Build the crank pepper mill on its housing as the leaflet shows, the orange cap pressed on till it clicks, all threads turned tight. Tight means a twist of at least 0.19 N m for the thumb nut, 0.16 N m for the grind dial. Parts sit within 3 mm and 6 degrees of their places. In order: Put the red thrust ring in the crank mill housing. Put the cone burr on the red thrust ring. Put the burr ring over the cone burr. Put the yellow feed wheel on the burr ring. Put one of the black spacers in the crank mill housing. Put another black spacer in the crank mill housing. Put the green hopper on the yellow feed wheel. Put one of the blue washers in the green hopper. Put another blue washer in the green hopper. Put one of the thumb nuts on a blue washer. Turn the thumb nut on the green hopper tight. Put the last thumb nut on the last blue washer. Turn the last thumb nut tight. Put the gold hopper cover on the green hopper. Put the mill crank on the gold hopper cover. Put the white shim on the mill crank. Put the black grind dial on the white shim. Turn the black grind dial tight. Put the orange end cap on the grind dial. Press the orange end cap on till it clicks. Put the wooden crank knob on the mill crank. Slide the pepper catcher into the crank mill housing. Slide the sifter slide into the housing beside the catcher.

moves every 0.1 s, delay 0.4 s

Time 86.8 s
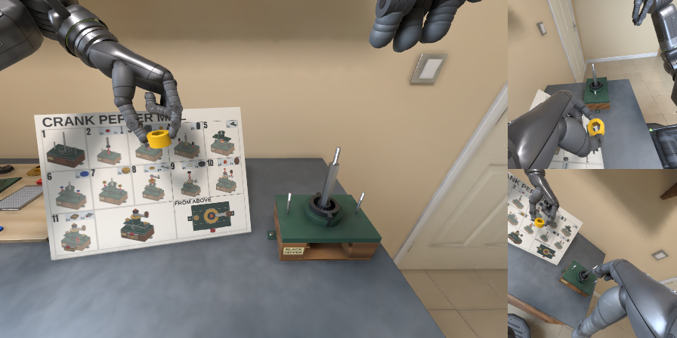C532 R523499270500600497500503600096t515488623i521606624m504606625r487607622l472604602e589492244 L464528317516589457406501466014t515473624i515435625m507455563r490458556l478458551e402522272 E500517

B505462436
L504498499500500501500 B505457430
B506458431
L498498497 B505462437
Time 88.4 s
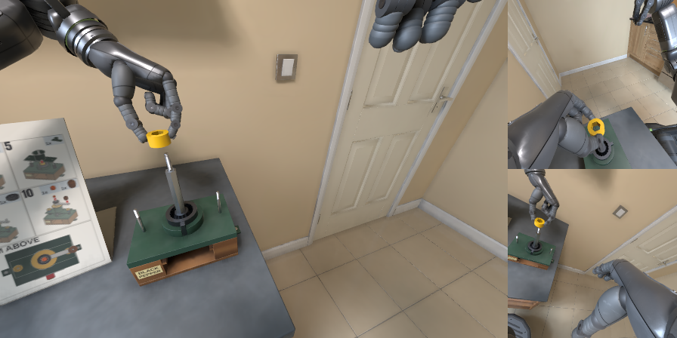C531 R523499270500600497500503600096t515488623i521606624m504606625r487607622l472604602e590492245 L464528317516589457406501466014t515473624i515435625m507455563r490458556l478458551e402522272 E500517

L501513499500504500500
L501518499
L501518499
L500518499
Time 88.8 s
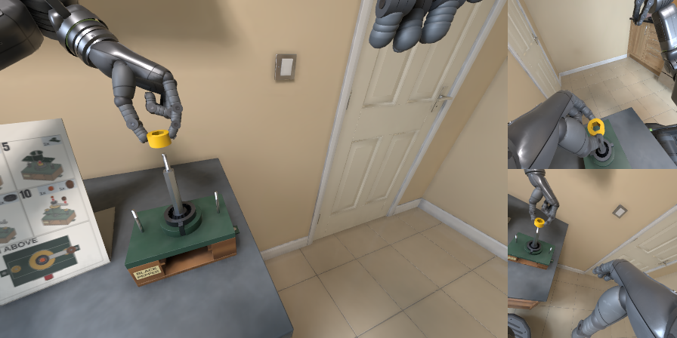C532 R523499270500600497500503600096t515488623i521606624m504606625r487607622l472604602e589492244 L464528317516589457406500466014t515473624i515435625m507455563r490458556l478458551e402522272 E500517

L500515499
L500508499
L501502499
hold
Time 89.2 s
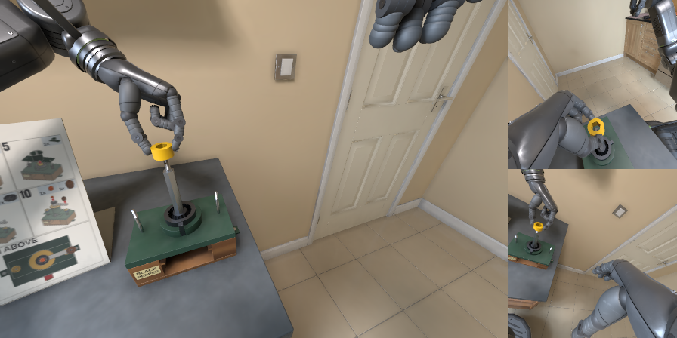C532 R523499270500600497500503600096t515488623i521606624m504606625r487607622l472604602e589492244 L464536317515589456405500469014t515473624i515435625m507455563r490458556l478458551e399526272 E500517

hold
L501500499500501501500
L501502499
L501504499
L501504499
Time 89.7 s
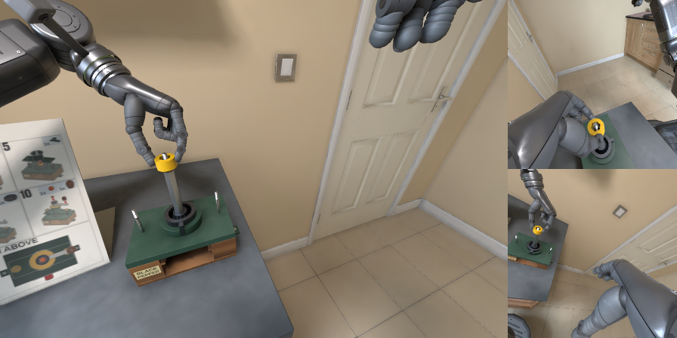C532 R523499270500600497500503600096t515488623i521606624m504606625r487607622l472604602e589492244 L464539318515589456405500469014t515473624i515435625m507455563r490458556l478458551e398527272 E500517

L501503499
L501502498
L500502498
L500503499
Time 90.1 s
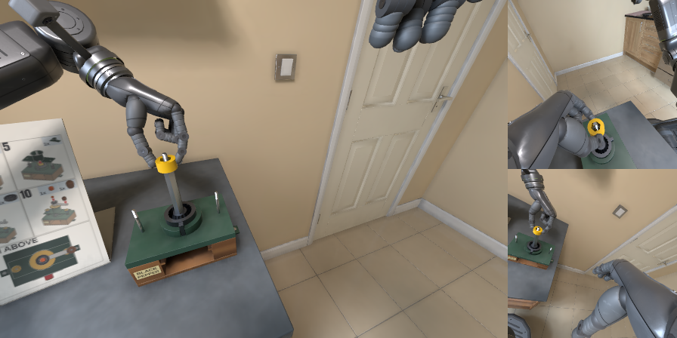C532 R523499270500600497500503600096t515488623i521606624m504606625r487607622l472604602e589492244 L464540318513589456405500470014t515473624i515435625m507455563r490458556l478458551e398527272 E500517

hold
L501501499
hold
hold
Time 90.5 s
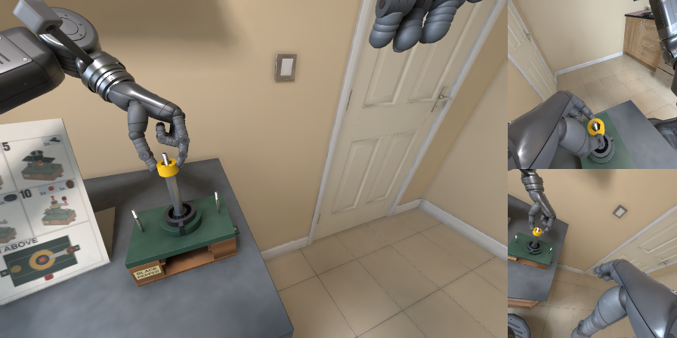C532 R523499270500600497500503600096t515488623i521606624m504606625r487607622l472604602e589492244 L464542317513589456405500470014t515473624i515435625m507455563r490458556l478458551e398528272 E500517

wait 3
L500499499
hold
hold
L500508499
L500518499
L500528499499501500500
L500532499
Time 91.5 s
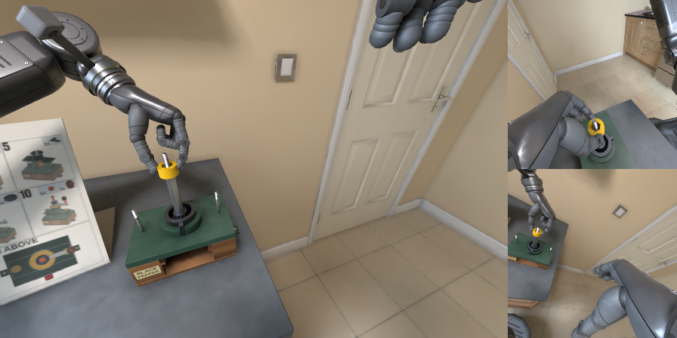C532 R523499270500600497500503600096t515488623i521606624m504606625r487607622l472604602e589492244 L464543318514589456405500470014t515473624i515435625m507455563r490458556l478458551e397528272 E500517

L500535499500500500500
L500533499t500486496i502513497r500499500
L501526499
L501518499
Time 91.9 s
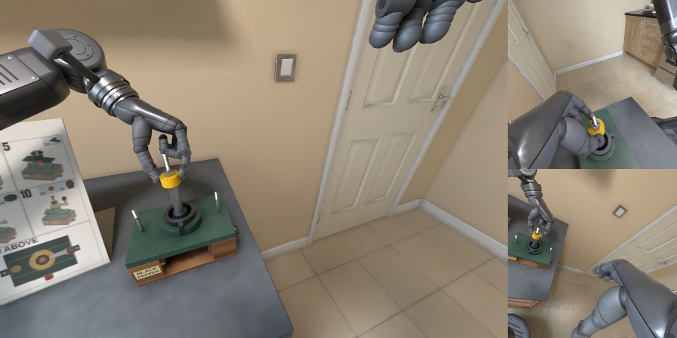C531 R523499270500600497500503600096t515488623i521606624m504606625r487607622l472604602e589492245 L464551318513589455404500471014t515473624i515435625m507455563r490458556l478458551e395532272 E500517

L501509499
L500503499
hold
hold
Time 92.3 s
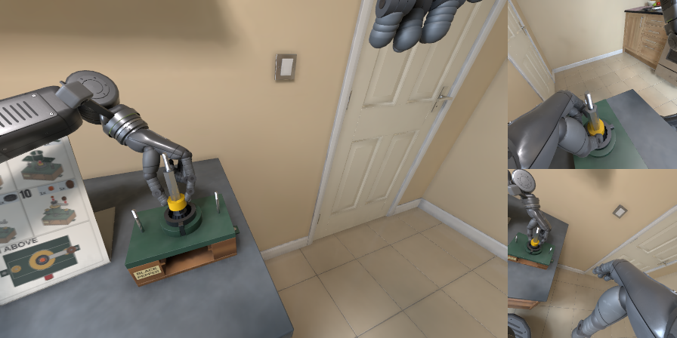C532 R523499270500600497500503600096t515488623i521606624m504606625r487607622l472604602e589492244 L464562318514589456405500470013t515473624i515434625m507455563r490457556l478458551e392536271 E500517

Lt501490497i502511497
Lt500497499i500504499
Lt500501500i500499500
Lt500501500
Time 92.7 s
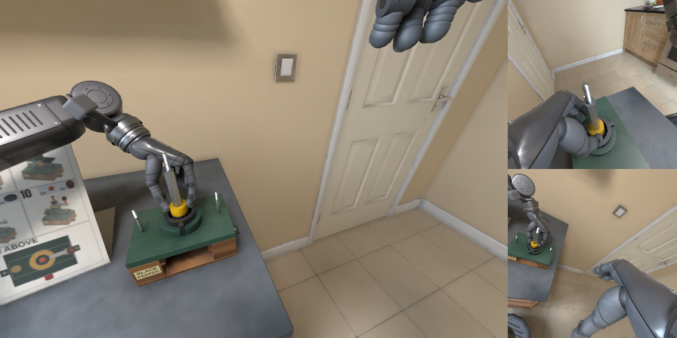C531 R523499270500600497500503600096t515488623i521606624m504606625r487607622l472604602e589492245 L464565318514589456405500470013t514473624i515434626m507455563r490457556l478458551e391537271 E500517

Lt500502500i500498500
Lt500502500i500498500
Lt500505500i500493500m500501502r500501501l500501501
Li500494500m500501505r500503503l501503503
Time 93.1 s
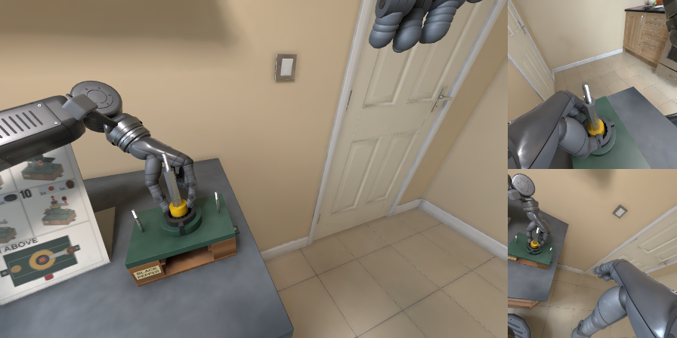C531 R523499270500600497500503600096t515488623i521606624m504606625r487607622l472604602e589492245 L464565318514589456405500470016t514474624i515432626m507455563r490457556l478458551e391537271 E500517

Li500496500m500502507r500502506l500501504
Lt501502501m500501507l501502504
L501497499m500500506r500500503l500501505
L500491501r500500502
L499486505m499499503r500500502l500500503
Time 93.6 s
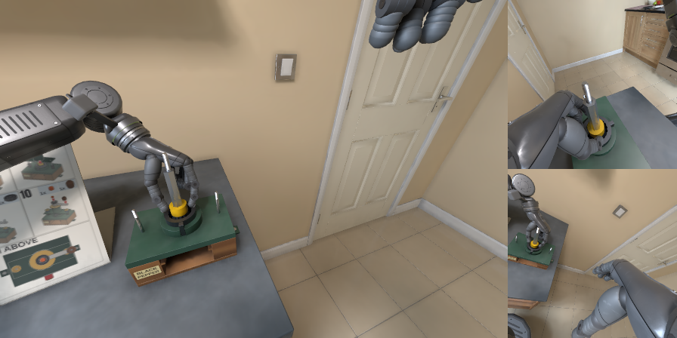C532 R523499270500600497500503600096t515488623i521606624m504606625r487607622l472604602e589492244 L464565318513589456405500470023t514479624i515426626m507456566r490459558l478460552e391537271 E500517

L497485512r500500502
L496489517r500500502l501500502
L496493513r500500502
hold
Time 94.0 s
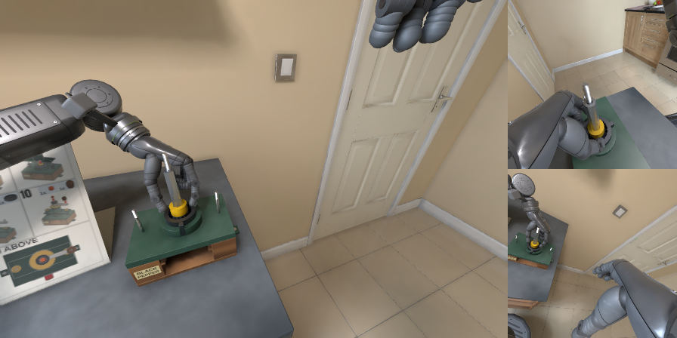C532 R523499270500600497500503600096t515488623i521606624m504606625r487607622l472604602e589492244 L464563318514589456405500470024t515480625i515426626m507457573r490460563l478461558e392536272 E500517

L500499499
hold
hold
L494488501500497500500t500495500i500506500
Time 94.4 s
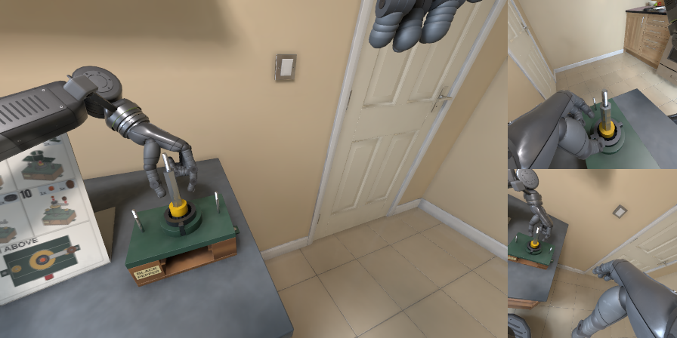C532 R523499270500600497500503600096t515488623i521606624m504606625r487607622l472604602e589492244 L462559323514589456405500470025t515480625i515426626m506456574r490460565l479461560e396535274 E500517

L486476503501493500500t500494499i500506499m500500499l500500499
L476462504501488501500t500497500i500503500m501500500
L472455504501485501500t500497499i500503499e494486487
L469451505502484501500t501493499i501508499m500500499r500500499l500499499
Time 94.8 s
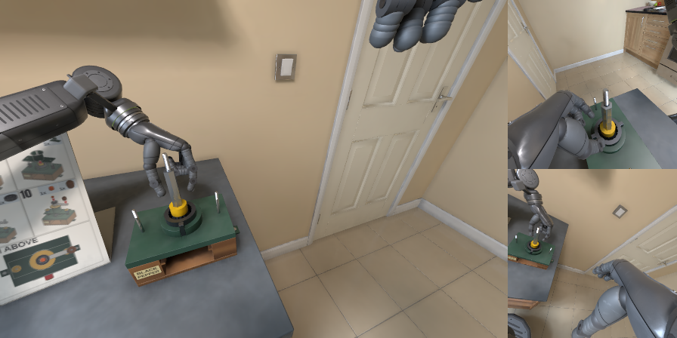C531 R523499270500600497500503600096t515488623i521606624m504606625r487607622l472604602e589492244 L462559323514589456405500470025t515480625i515426626m506456574r490460566l479461560e396535274 E500517

L469450506502484501500t500499500i500502500m499500500r500500501l500500501
L467451506502484501500t500495499i500505499m500500499r500500499l500500499
L466453506501483501500t499503501i499497501m500500501r500500501l500500501
L464461506501481502500
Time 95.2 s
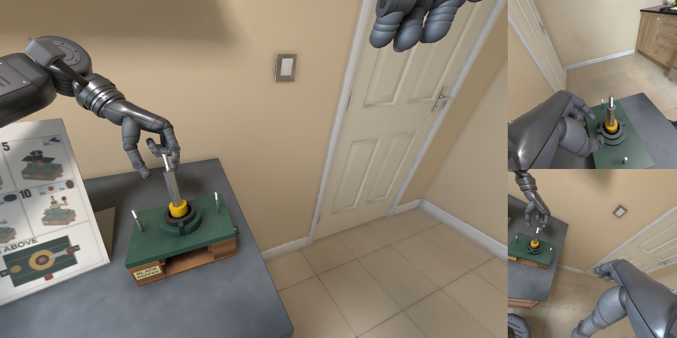C532 R523499270500600497500503600096t515488623i521606624m504606625r487607622l472604602e589492244 L454547325519589459410499457018t515476624i515430625m507456574r490460566l479461559e394530270 E500517

L463470506501480502500
L461482507502480502500
L461491507502480502500
L462497507501480502500
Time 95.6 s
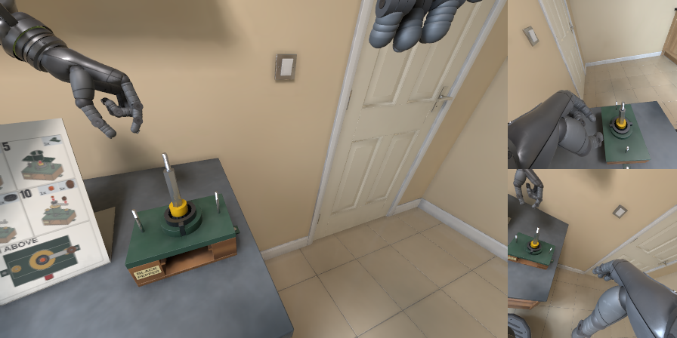C532 R523499270500600497500503600096t515488623i521606624m504606625r487607622l472604602e589492244 L441528328527590466422500438011t515471624i515435625m506456573r490460565l479461559e394523266 E500517

L462498506501480502500
L463498507501480502500
L463498507501481503500
L463499507501480503500
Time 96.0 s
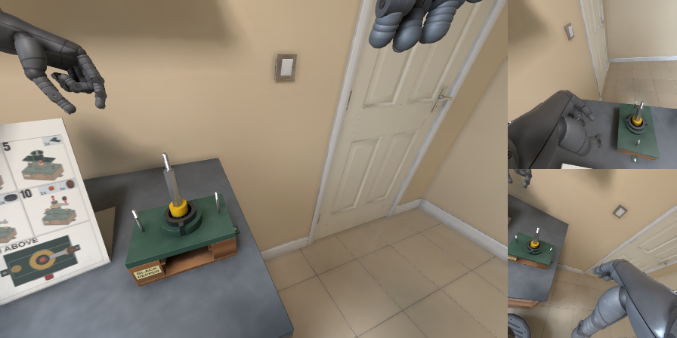C531 R523499270500600497500503600096t515488623i521606624m504606625r487607622l472604602e589492245 L426520332533591476442500419015t515474625i515432626m506456574r490460566l479461560e393519261 E500517

L463499506501480503500
L463499506500480502500
L462499507500480502500
L463501507501480503500
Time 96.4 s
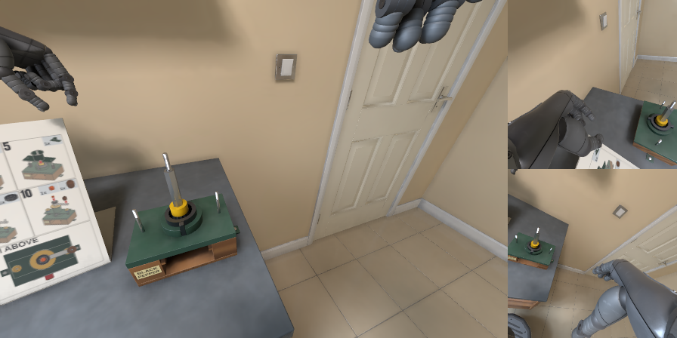C531 R523499270500600497500503600096t515488623i521606624m504606625r487607622l472604602e590492245 L409520336536593488469499405015t515474625i515432626m506456574r490460566l479461560e389519256 E500517

L464507507501481503500
L467521506500482503500
L472535505500485502500
L482547503500490501500
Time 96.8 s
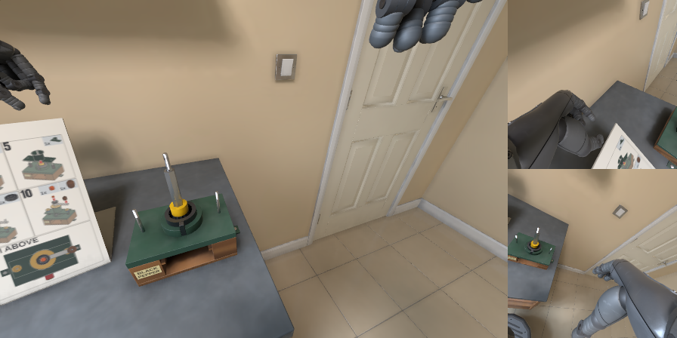C531 R523499270500600497500503600096t515488623i521606624m504606625r487607622l472604602e590492245 L393520340535594498497499400015t515474625i515432626m506456574r490460566l479461560e388518253 E500517

L491550501501495501500
L499544499
L502532499e487519490
L502517499500500500500e493513497
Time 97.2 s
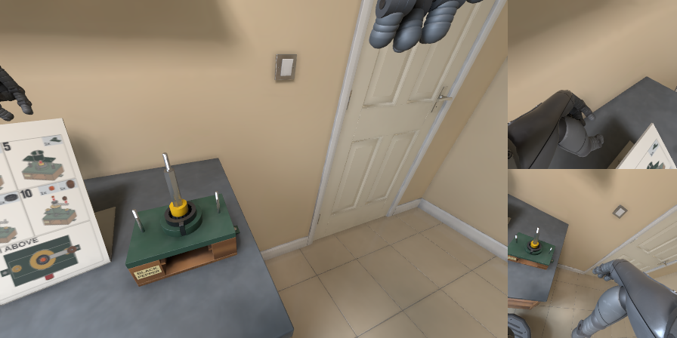C531 R523499271500600497500503600096t515488623i521606624m504606625r487607622l472604602e590492245 L380531343532595506519499402015t515474625i515432626m506456574r490460566l479461560e381524248 E500517

hold
hold
hold
hold
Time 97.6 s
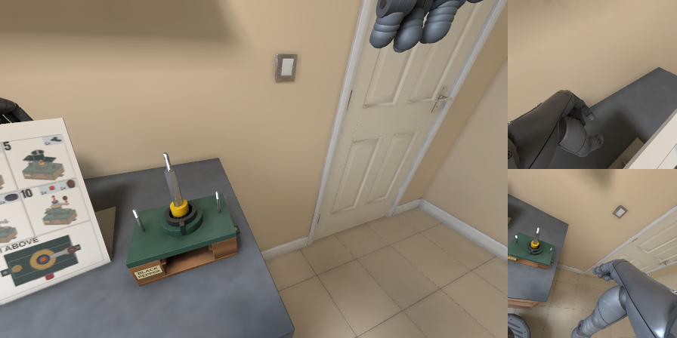C532 R523498270500600497500503600096t515488623i521606624m504606625r487607622l472604602e590492245 L379547343531595507522500402015t515474625i515432626m506456574r490460566l479461560e375532244 E500517

B499503500
B496511500
B491523501
B486536501
B482547502
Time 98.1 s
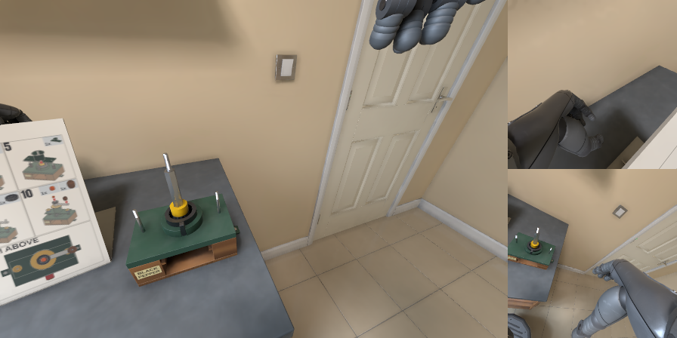C531 R523499271500600497500503600096t515488623i521606624m504606625r487607622l472604602e590492245 L379548343531595507522500402015t515474625i515432626m506456574r490460566l479461560e375532244 E500517

B480554502
B478558502
B477560501
B478558501
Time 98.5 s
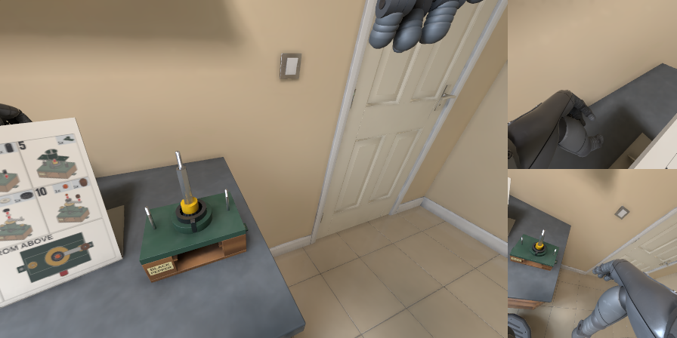C532 R523499270499600497500503600096t515488623i521606624m504606625r487607622l472604602e588492244 L379547343531595507522500402015t515474625i515432626m506456574r490460566l479461560e373532243 E500517

B480553502
B482546502
B486536501
B490525501
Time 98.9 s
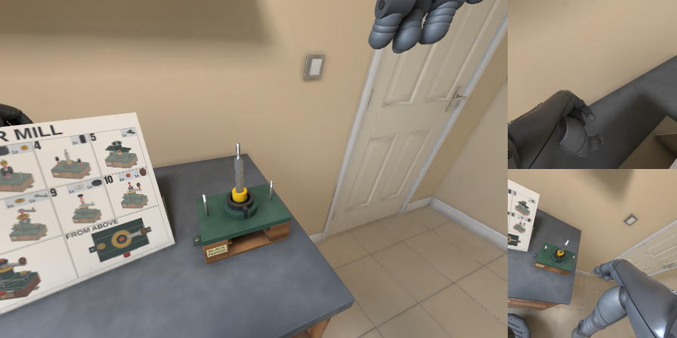C531 R523499271500600497500503600096t515488623i521606624m504606625r487607622l472604602e587492244 L379548343531595507522500402015t515474625i515432626m506456574r490460566l479461560e372532243 E500517

B496512500
hold
hold
hold
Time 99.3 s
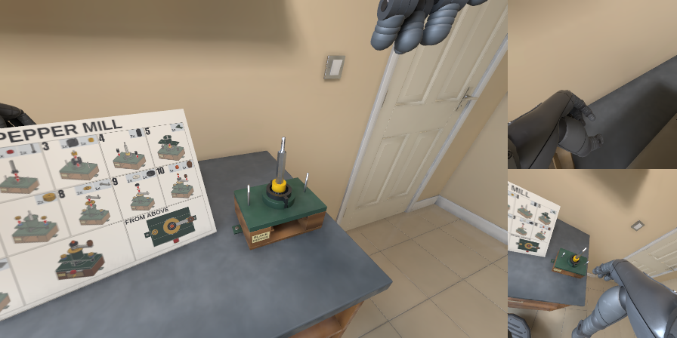C531 R524499271500600497500503600096t515488623i521606624m504606625r487607622l472604602e592492245 L380548343531595507522500402015t515474625i515432626m506456574r490460566l479461560e376532244 E500517

hold
hold
hold
hold
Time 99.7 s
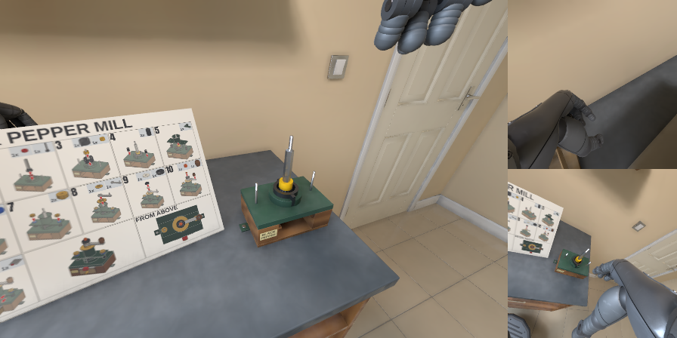C532 R524499271500600497500503600096t515488623i521606624m504606625r487607622l472604602e590492245 L380547343531595507522500402015t515474625i515432626m506456574r490460566l479461560e375532244 E500517

hold
hold
hold
L496494493500495500500
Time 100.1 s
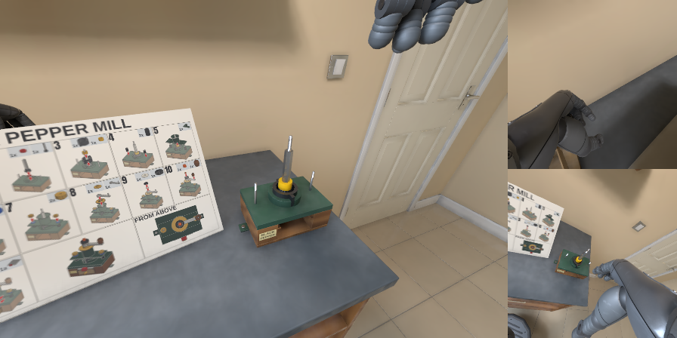C531 R523499271500600497500503600096t515488623i521606624m504606625r487607622l472604602e590492245 L379548343531595507522500402015t515474625i515432626m506456574r490460566l479461560e375532244 E500517

L490489487500490501500
L484486482500485502500
L479489482499482502500
L472499488499479502500
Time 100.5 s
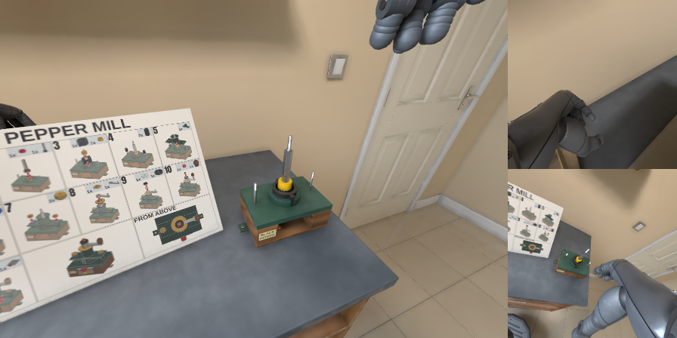C531 R523499271500600497500503600096t515488623i521606624m504606625r487607622l472604602e590492245 L379548343531595507522500403015t515474625i515432626m506456574r490460566l479461560e375532243 E500517

L467511496499479502500
L464526507499482502500
L463536515499485501500
L464542520499487501500
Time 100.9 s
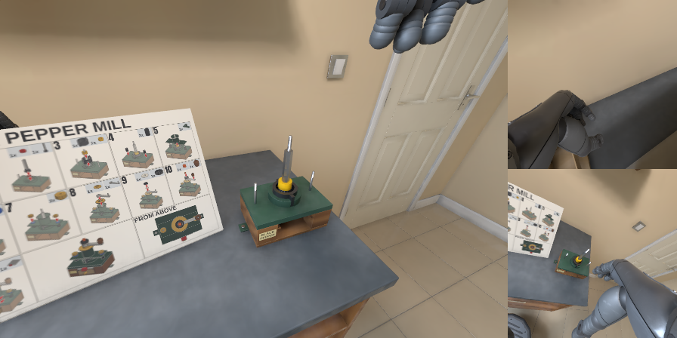C531 R523499271500600497500503600096t515488623i521606624m504606625r487607622l472604602e590492245 L373544338528595512539500408015t515474625i515432626m506456574r490460566l479461560e373532239 E500517

L466543522499488502500
L467542522500488502500
L470540521500489501500
L477535515500492501500
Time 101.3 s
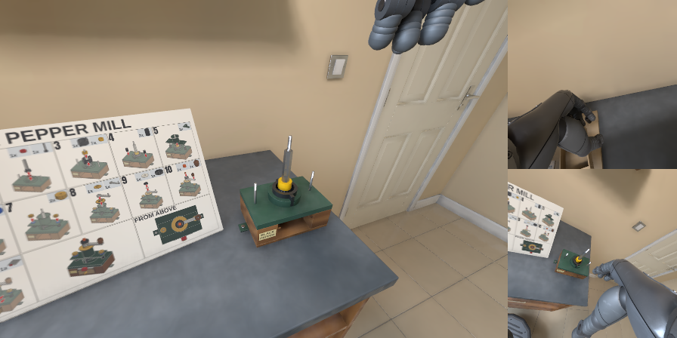C531 R523499271500600497500503600096t515488623i521606624m504606625r487607622l472604602e590492245 L359553340523596517561500421015t515474625i515432626m506456574r490460566l479461560e372534239 E500517

L486528509500495501500
L495515503
hold
L501498499
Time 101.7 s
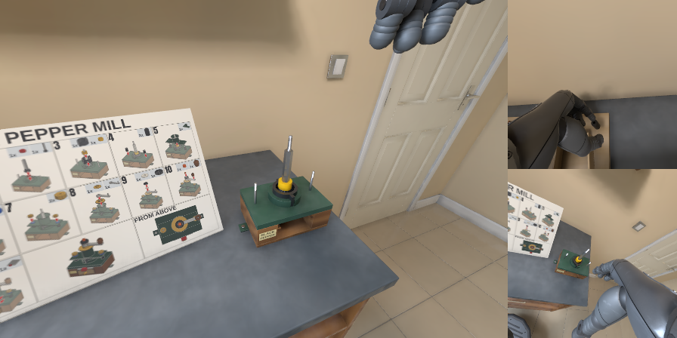C531 R523499271500600497500503600096t515488623i521606624m504606625r487607622l472604602e590492245 L344572350518596519574499433015t515474625i515432626m506456574r490460566l479461560e375537249 E500517

hold
hold
L495506501
L490513502
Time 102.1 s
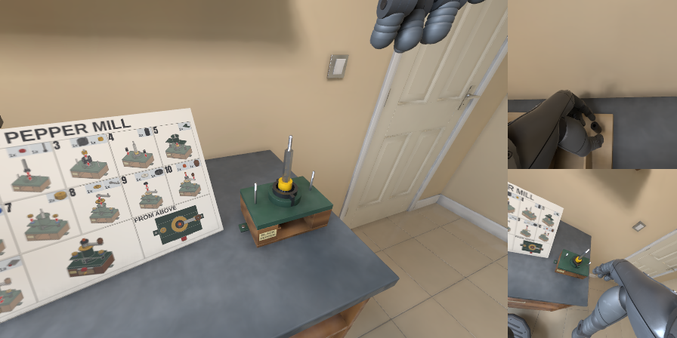C531 R523499270500600497500503600096t515488623i521606624m504606625r487607622l472604602e590492245 L341578351517597519576500435015t515474625i515432626m506456574r490460566l479461560e376539250 E500517

L491516502
L496513501
L500507499
hold
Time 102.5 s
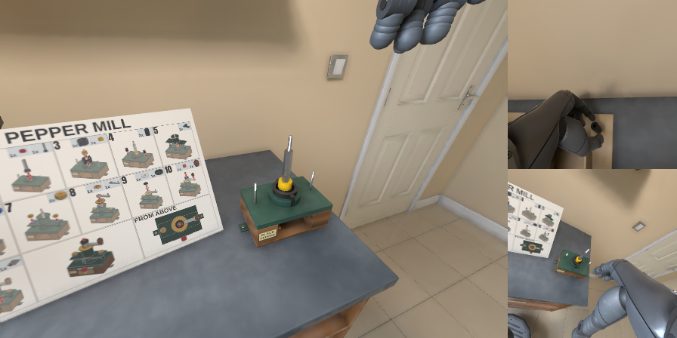C531 R523499271500600497500503600096t515488623i521606624m504606625r487607622l472604602e590492245 L339580352517597519576500435015t515474625i515432626m506456574r490460566l479461560e376540252 E500517

hold
hold
hold
Lt500493500i500507500
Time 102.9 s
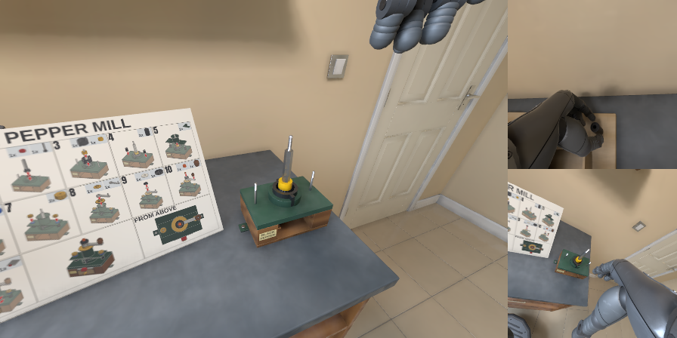C531 R523499271500600497500503600096t515488623i521606624m504606625r487607622l472604602e590492245 L338585353517597519576500435015t515474625i515432626m506456574r490460566l479461560e376542253 E500517

hold
Lt500493500i500507500
Lt500494500i501507500
Lt500498499i500504499
Lt500494498i501507498m500500499r500500499l500500499
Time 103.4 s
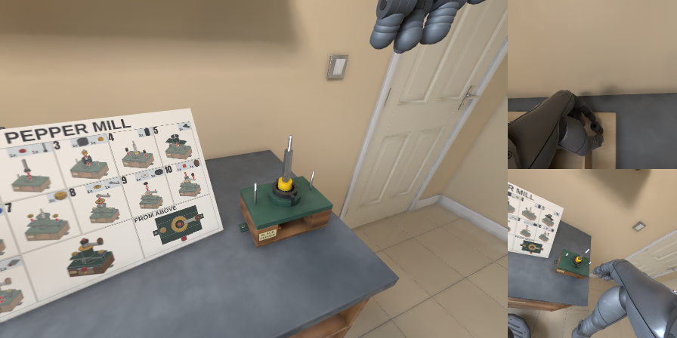C531 R523499271500600497500503600096t515488623i521606624m504606625r487607622l472604602e590492245 L338585352517597520576500435011t515472625i515435626m506456574r490460566l479461560e376542253 E500517

Lt501490496i502511496m500500497r500500497l501500497
Lt501487496i502512496
L501495499m500500497r500500497
L501491499t501487496i502512496m500500497r500500497l501500497
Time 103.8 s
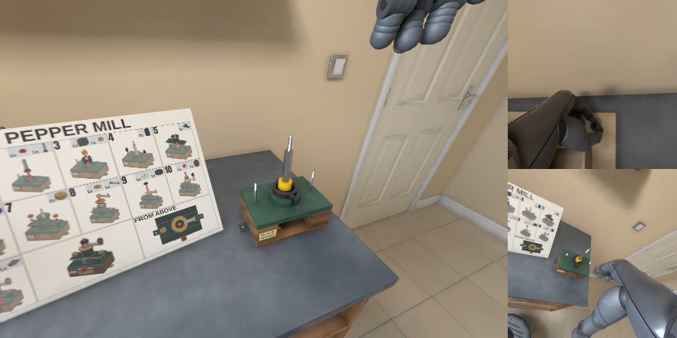C531 R523499271500600497500503600096t515488623i521606624m504606625r487607622l472604602e590492245 L338585352517597520576500435006t515468625i515440626m506456574r490460566l479461560e376542253 E500517

L502483499m500500497
L502475499m500500497r500500497
L501470499t501488497m500500497r500500497l500500498
L501471499
